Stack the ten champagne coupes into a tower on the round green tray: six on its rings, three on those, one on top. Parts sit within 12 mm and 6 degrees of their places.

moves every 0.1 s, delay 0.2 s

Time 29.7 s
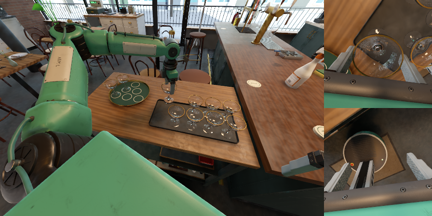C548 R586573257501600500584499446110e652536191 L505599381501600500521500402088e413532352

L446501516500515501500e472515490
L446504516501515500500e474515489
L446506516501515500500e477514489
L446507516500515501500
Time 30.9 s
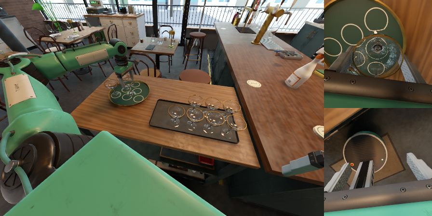C548 R586573257501600500584499446110e652536191 L440607403500600500456500410088e375551329

L485508503500511500500
L492506501500508501500
L497504499
L500502498500502500500
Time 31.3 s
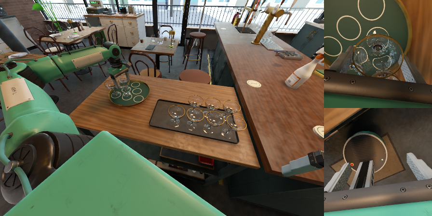C548 R586574257501600500584499446110e652536191 L433611405500600500441500419088e373553327

hold
hold
L499505498
L499511498
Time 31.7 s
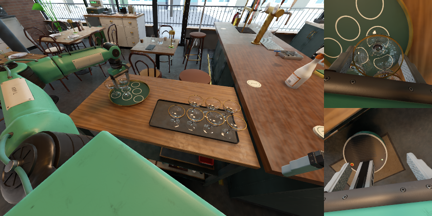C548 R586574257501600500584499446110e652536191 L433612405500600500440500420088e373553327

L499513498
L499510498
L499506498
L499503498500500500522
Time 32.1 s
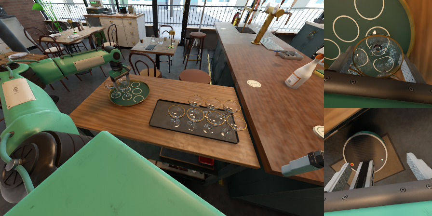C548 R586574257501600500584499446110e652536191 L432617405500600500440500420088e373553328

L500502498
hold
hold
hold
